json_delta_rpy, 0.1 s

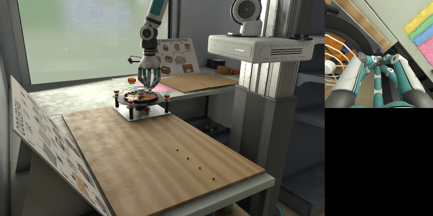R 406 -227 923, 0 0 -100, -100 0 0, 11, tips 0 -13 144, 14 1 144, 0 14 143, -11 9 144, -10 -9 143. Base. Camera 782 948 1243, -33 -88 -33, -94 35 1

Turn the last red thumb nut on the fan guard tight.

{"arm": {"grip": 0.00, "thumb": {"thumb_x": -1.0, "thumb_y": 0.1, "thumb_z": 0.5}, "middle": {"middle_x": 1.3, "middle_y": -0.8, "middle_z": 0.5}}}
